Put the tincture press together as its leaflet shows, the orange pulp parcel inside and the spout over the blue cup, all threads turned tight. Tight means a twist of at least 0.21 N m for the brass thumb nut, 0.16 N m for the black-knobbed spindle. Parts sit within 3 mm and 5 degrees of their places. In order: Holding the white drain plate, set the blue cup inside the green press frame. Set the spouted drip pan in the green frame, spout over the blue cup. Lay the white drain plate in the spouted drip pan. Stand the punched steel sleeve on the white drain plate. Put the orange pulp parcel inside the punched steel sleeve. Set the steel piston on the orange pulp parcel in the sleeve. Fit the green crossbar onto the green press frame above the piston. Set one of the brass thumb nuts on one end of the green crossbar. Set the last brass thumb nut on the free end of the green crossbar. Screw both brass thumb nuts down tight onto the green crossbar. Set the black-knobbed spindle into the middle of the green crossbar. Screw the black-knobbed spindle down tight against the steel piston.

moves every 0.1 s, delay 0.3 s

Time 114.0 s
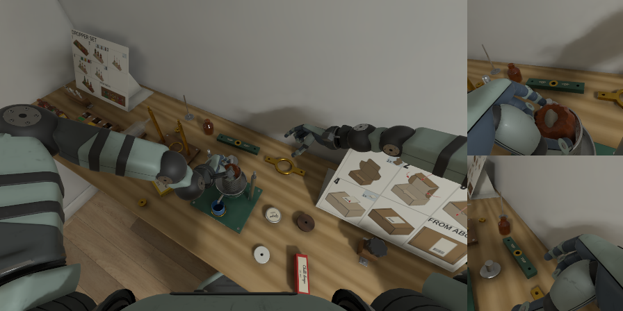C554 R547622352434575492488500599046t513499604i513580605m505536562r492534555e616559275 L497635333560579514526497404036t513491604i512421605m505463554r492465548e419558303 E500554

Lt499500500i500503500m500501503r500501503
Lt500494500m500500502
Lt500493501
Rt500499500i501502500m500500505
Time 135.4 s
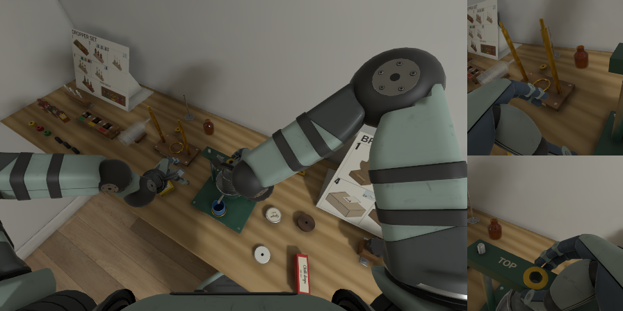C554 R500623334448579531550499587031t513515605i520560606m505560606r491536547e549536301 L456640332544586525552499414072t512502604i520417606m505417605r492466555e393560284 E500554

R510481493t500493500i500508500m500509500r500499504 L459523486490497516500t500499500
R511478493i500509500m500509500 L460522486491497515500
R510481493t500496500r500499505 L464520487491497514500t500502500i500501500
R506489495r500499504 L472515490493498511500e502506504
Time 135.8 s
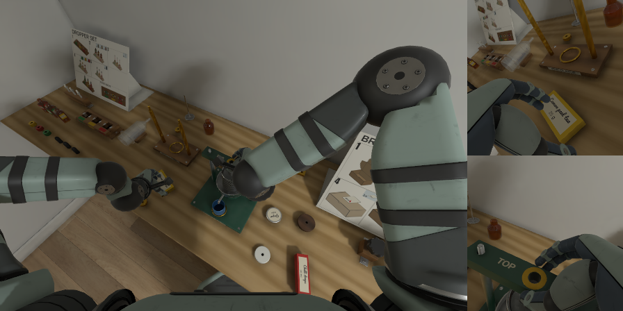C554 R501622334448580531550500587035t513514605i520561606m505562606r491536547e550535300 L437650326522597513556498417060t512496604i520424605m505423605r492466555e391561282 E500554

Rr500499504 L481510494496499507500e500506502
L490505497498499504500e500505501
Le502502503
Rr500500501
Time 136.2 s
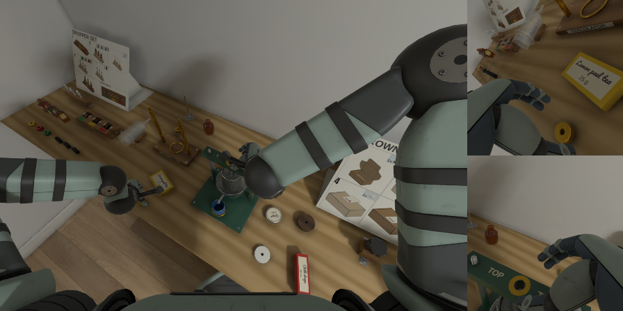C554 R504614332447579531550499587049t513508605i520570606m505570606r491534552e555529297 L420659320503600501559499419059t512496604i520424605m505425605r492466555e392563283 E500554

hold
hold
hold
L501506499t500495500i500504500m500504500
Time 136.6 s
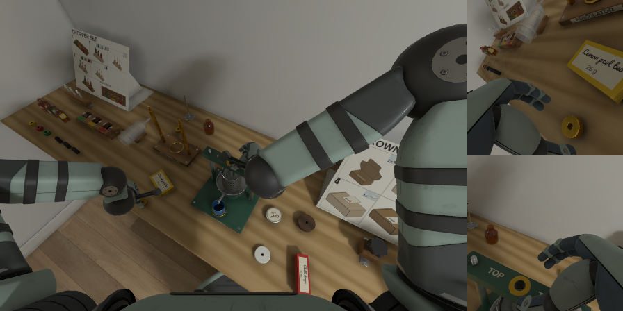C554 R504614332448579531550500587050t513508605i520570606m505570606r492534555e556529297 L417660319499600499560499420059t512497604i520425605m505425605r492466555e392564283 E500554

L501513500t500494500i500506500m500505500
L501515500t500494500m500505500
L501515500t500494500i500506500m501506500
L501513499t500492500i500508500m501508500
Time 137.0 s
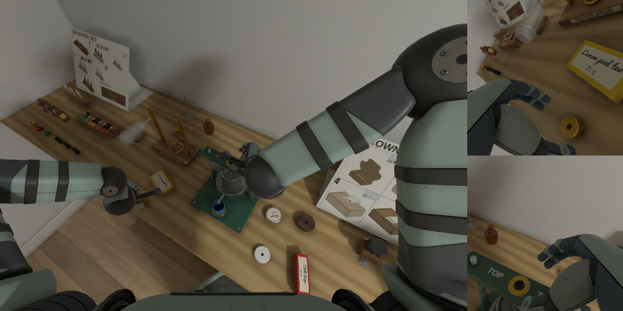C554 R504614332448579531550499587050t513508605i520570606m505570606r492534555e555529297 L418661319499600499560499420058t512496604i520425605m505425605r492466555e392564284 E500554

L501510499t500490500i500510500m500510500
L501505499t500489500i500511500m500511500
Lt500490500i500511500m500511500
Lt500491500i500505500m500505500
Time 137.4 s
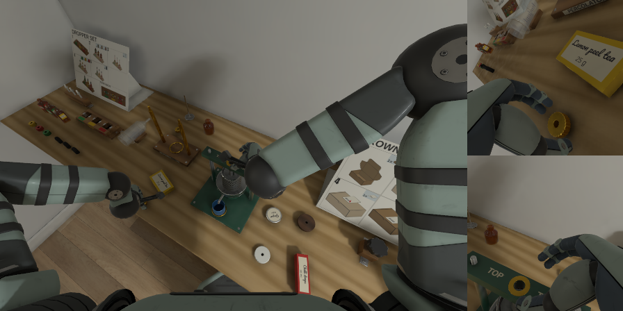C554 R504614332448579531550500587050t513508605i520570606m505570606r491534555e555529297 L417668320499600499560499420042t513488604i520433605m506433605r492466555e393568285 E500554

Lt500501500i500501500m500500499
Lt501495499i499501499m500501499r500500499
Lt501491497i499504498m500504498r500500497
Lt501489497i499505498m500505498
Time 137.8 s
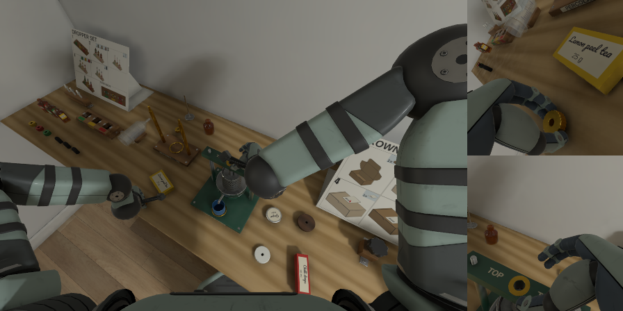C554 R504614332448579531550499587050t513508605i520570606m505570606r492534555e555529297 L417670320499600499560499420024t512480605i520444606m506443606r492466555e393569286 E500554

Lt501489497i499507498m499507498
R502499499500499500500t500499500i500502500m500502500 L501497499i499507499r500500498
R510496500500496500500t500495500i500505500m500505500 L501487499r500500498
R520494501500492500500 L501475499r500500498
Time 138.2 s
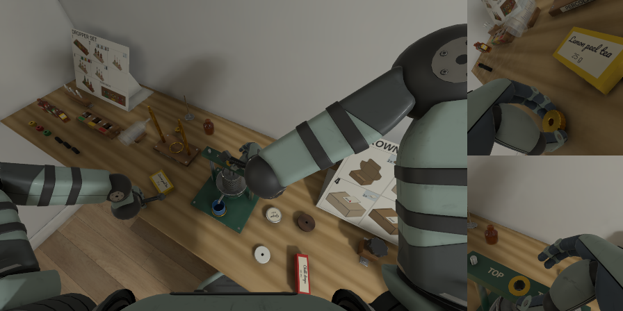C554 R504614332448579531550499587050t513508605i520570606m505570606r491534555e555529297 L417670320499600499560499420023t513479604i520443605m506442605r492466553e393569286 E500554

R531492503500487500500e578508487 L502465499500500500500
R539490504500484501500e594513471 L503458499r500500498
R542487504500482501500e594522458 L503454499499500500500
R540486504500481501500 L501454498e499467487
